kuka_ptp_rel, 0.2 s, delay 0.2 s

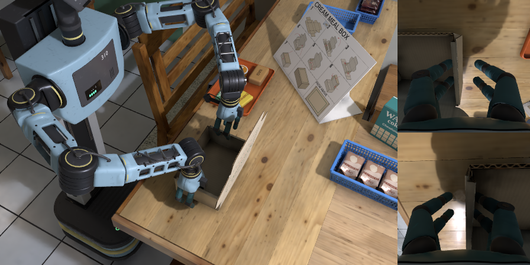R joints 93 27 -107 85 93 -75 -32, 513 -106 38, 0 0 -100, 1 100 0, 32, tips 19 -27 131, 19 21 130, -19 22 130, -19 -28 131. L joints 104 34 -110 90 102 -78 -38, 513 144 107, 0 0 -100, 1 100 0, 35, tips 19 26 131, 19 -25 131, -19 -25 131, -19 26 131. Torso joints 605. Base. Camera 850 -695 1139, -31 57 -76, 88 48 1

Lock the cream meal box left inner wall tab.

R: PTP_REL {A1 0.00, A2 -0.03, A3 0.01, A4 0.02, A5 -0.01, A6 -0.01, A7 0.05}
R: GRIP(32.1)
R: SET_index({index_x 0.0, index_y 2.0, index_z 0.1})
R: SET_middle({middle_x 0.0, middle_y 2.1, middle_z 0.0})
L: GRIP(21.1)
L: SET_index({index_x 0.0, index_y -1.3, index_z -0.1})
